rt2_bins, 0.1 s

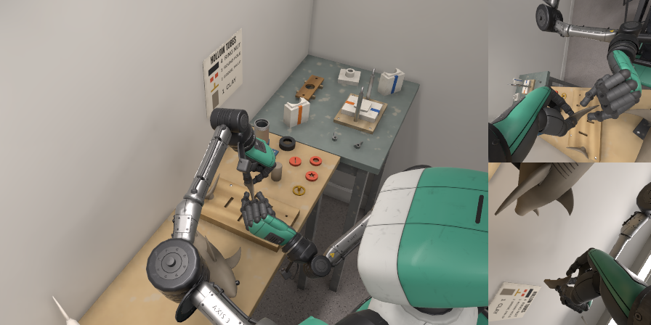R 489 4 235, 91 -34 25, 23 90 37, 9, tips 15 30 124, 15 64 125, 6 43 68, -10 41 60, -22 40 55. L 526 -15 253, 25 16 -95, 34 91 24, 0, tips 15 -39 124, 16 -55 126, 6 -44 65, -10 -41 57, -22 -41 52. Base. Camera -103 437 1056, 59 -41 -69, -57 -82 -1

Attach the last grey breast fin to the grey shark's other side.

0 120 128 124 129 129 126 228 128 128 128 128 128 128 128 128 129 128 130 128 128 128 129 128 128 128 128 128 128 255 128 128 128 128 128 128 128 128 128 128 128 128 128 128 128 128 128 128
